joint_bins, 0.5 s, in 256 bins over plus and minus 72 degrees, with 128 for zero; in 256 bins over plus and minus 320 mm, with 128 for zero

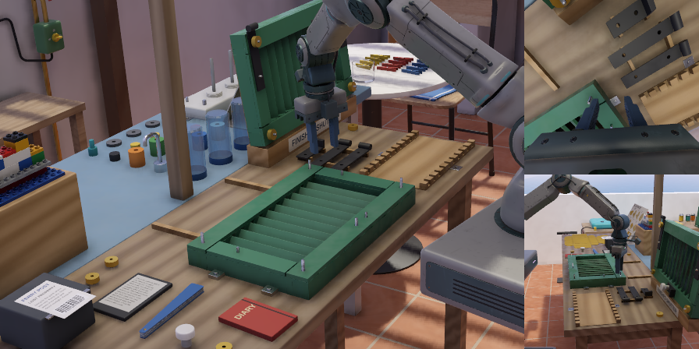R joints -17 50 -38 87 31 55 -12, 633 -80 871, -2 -5 -100, -29 -96 5, 43. Torso joints 498. Base. Camera -575 1304 1608, 66 -64 -40, -72 -69 -6

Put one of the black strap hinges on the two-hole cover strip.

144 142 116 111 146 141 192 101 128 128 128 128
